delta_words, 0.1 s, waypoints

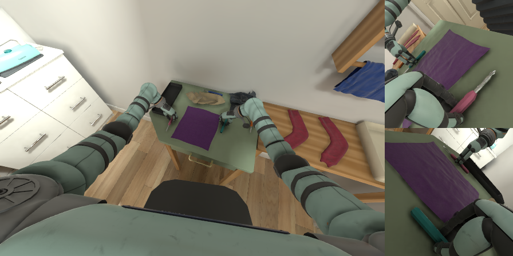R 177 626 411, 0 100 0, -93 0 38, 9, tips 12 25 105, 17 47 105, 3 46 105. L -131 626 444, 0 100 0, -95 0 32, 9, tips 13 -27 105, 18 -48 106, 3 -48 106. Base. Camera 1398, -1 85 52, 100 1 0

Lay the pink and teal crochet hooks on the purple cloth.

R up 6 away 1 tipaway 0 close 9t501511497i499495498m500496498 L left 1 up 6 away 1 tipaway 0 close 9t501490497i499507498m500503499
